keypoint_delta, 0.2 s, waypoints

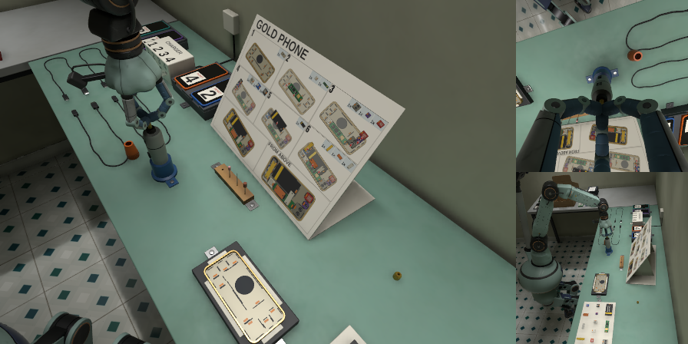R -216 407 494, 0 100 -1, 13 1 99, 0, tips 0 -8 131, 6 4 131, -6 4 131. Base. Camera 561, 1 75 66, 100 -1 0

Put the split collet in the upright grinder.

R500500500t500504497i494495494m506497495
